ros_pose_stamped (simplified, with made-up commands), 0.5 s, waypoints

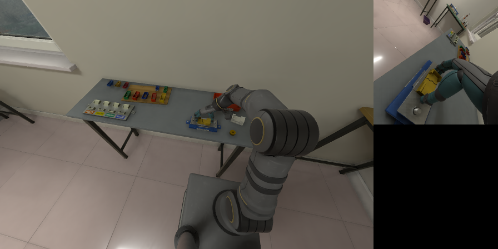R 440 157 42, 0 0 -100, 0 100 0, 66, tips 13 -1 104, 20 78 105, 5 78 105. Base. Camera 12 173 577, 58 11 -81, 19 -98 0
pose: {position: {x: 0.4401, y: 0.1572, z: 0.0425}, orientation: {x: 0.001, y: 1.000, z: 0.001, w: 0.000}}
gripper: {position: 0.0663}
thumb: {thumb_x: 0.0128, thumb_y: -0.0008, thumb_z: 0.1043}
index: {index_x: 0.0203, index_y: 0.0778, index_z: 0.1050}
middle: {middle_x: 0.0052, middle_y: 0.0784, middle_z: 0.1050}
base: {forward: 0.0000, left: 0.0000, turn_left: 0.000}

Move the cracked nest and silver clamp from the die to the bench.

pose: {position: {x: 0.4411, y: 0.1569, z: 0.0472}, orientation: {x: 0.001, y: 1.000, z: 0.001, w: 0.000}}
gripper: {position: 0.0484}
thumb: {thumb_x: 0.0135, thumb_y: 0.0217, thumb_z: 0.1042}
index: {index_x: 0.0191, index_y: 0.0651, index_z: 0.1054}
middle: {middle_x: 0.0052, middle_y: 0.0672, middle_z: 0.1042}
base: {forward: 0.0000, left: -0.0001, turn_left: 0.000}
